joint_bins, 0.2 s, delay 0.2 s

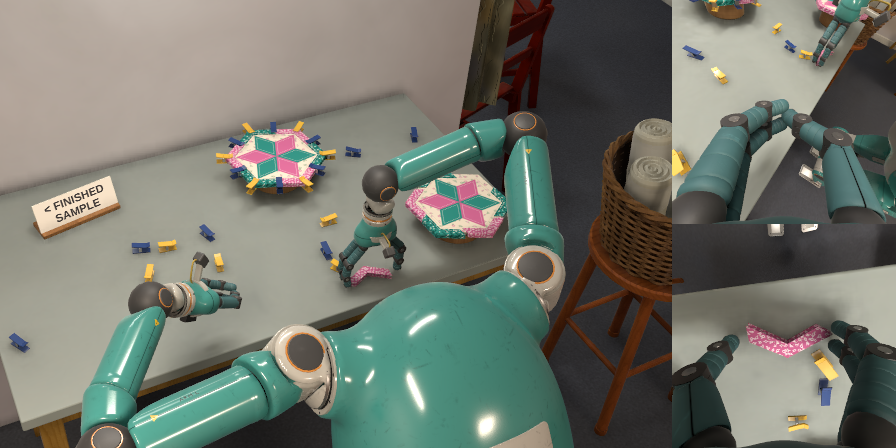R joints 132 63 -91 124 102 -76 1, 412 -93 825, -1 0 -100, 6 100 0, 101, tips 0 -60 146, 12 59 146, -12 59 147. L joints 143 135 -112 141 -51 43 -125, 383 232 920, 37 -73 -57, -84 -53 13, 0, tips 0 6 145, 12 -3 146, -12 -3 146. Torso joints 325. Base. Camera -749 641 2182, 65 -36 -67, -45 -89 5

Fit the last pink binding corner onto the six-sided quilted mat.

128 128 128 128 128 128 128 206 128 128 128 128 127 128 128 128 128 128 128 128 128 128 128 128 0 128 128 128 128 128 128 128 128 128 128 128 128 128
